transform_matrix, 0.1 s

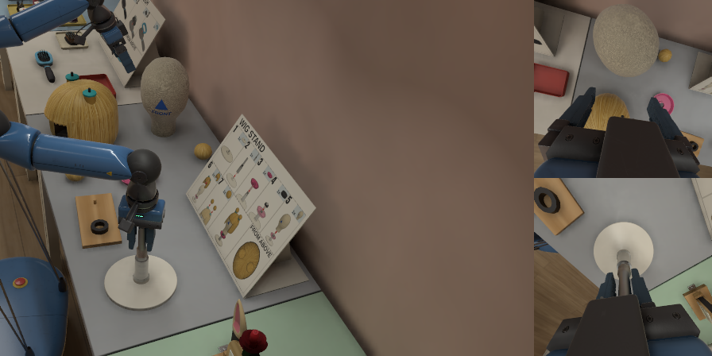R 466 -303 888, 0 1 -100, 97 -22 0, 30. L 432 333 1033, 40 14 -91, 32 -95 0, 94. Base. Camera 424 -1249 1826, 25 76 -60, 97 -20 15
right matrix: 0.224 0.975 -0.001 0.466 0.975 -0.224 0.011 -0.303 0.011 -0.004 -1.000 0.888; gripper: 0.030
left matrix: 0.861 0.316 0.398 0.432 0.285 -0.949 0.137 0.333 0.421 -0.004 -0.907 1.033; gripper: 0.094
base: 0.000 0.000 0.000

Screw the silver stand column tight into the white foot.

right matrix: -0.156 0.988 -0.005 0.465 0.988 0.156 0.010 -0.302 0.010 -0.004 -1.000 0.887; gripper: 0.000
